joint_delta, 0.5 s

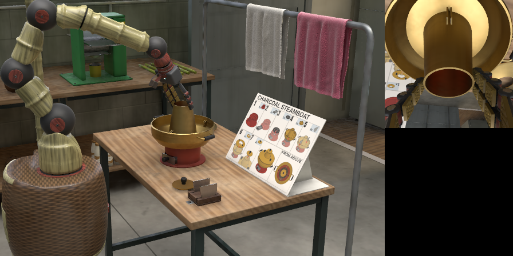R joints 4 -35 51 97 25 44 -48, 522 46 1025, 43 26 -87, -49 87 2, 79. Torso joints 76. Base. Camera -21 -2004 1620, 26 91 -31, 96 -27 0

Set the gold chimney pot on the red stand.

R490495502508486486512490 B500500500
